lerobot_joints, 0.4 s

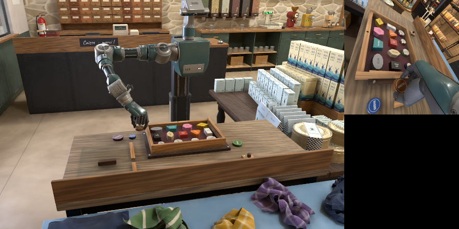R joints 47 94 -67 104 122 -47 -61, 409 -380 88, 0 0 -100, 59 80 0, 24, tips 15 20 124, 15 73 125, 6 45 63, -10 43 56, -22 42 51. Torso joints 743. Base. Camera 1646 -576 699, -88 26 -40, 28 96 1
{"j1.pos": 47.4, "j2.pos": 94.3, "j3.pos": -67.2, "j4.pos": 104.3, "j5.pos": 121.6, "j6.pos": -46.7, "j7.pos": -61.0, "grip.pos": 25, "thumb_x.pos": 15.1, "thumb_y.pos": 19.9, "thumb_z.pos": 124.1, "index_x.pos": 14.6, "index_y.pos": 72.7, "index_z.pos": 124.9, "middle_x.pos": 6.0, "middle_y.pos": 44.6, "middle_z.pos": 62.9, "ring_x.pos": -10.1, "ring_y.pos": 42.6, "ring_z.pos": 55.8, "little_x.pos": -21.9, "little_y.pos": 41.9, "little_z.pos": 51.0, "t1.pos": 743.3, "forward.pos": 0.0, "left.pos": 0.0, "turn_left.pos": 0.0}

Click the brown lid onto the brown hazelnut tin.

{"j1.pos": 50.3, "j2.pos": 80.4, "j3.pos": -63.1, "j4.pos": 106.5, "j5.pos": 107.0, "j6.pos": -51.4, "j7.pos": -47.8, "grip.pos": 9, "thumb_x.pos": 15.3, "thumb_y.pos": 29.8, "thumb_z.pos": 123.1, "index_x.pos": 15.8, "index_y.pos": 62.6, "index_z.pos": 123.2, "middle_x.pos": 6.0, "middle_y.pos": 44.6, "middle_z.pos": 62.8, "ring_x.pos": -10.3, "ring_y.pos": 42.9, "ring_z.pos": 55.5, "little_x.pos": -21.5, "little_y.pos": 41.9, "little_z.pos": 50.9, "t1.pos": 743.3, "forward.pos": 0.0, "left.pos": 0.1, "turn_left.pos": 0.0}
